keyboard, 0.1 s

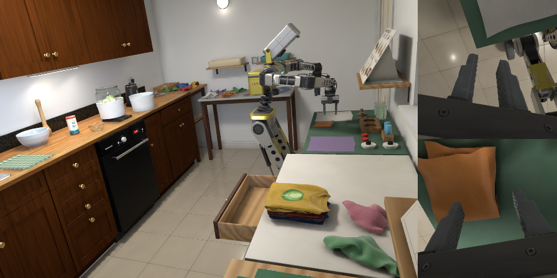R 750 612 2094, -1 100 1, 93 1 -37, 59. L 783 549 2453, -1 100 0, -78 0 -63, 24. Base. Camera 1501, -4 31 95, 99 14 0

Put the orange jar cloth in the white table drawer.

R> a2 f12 e2 j1
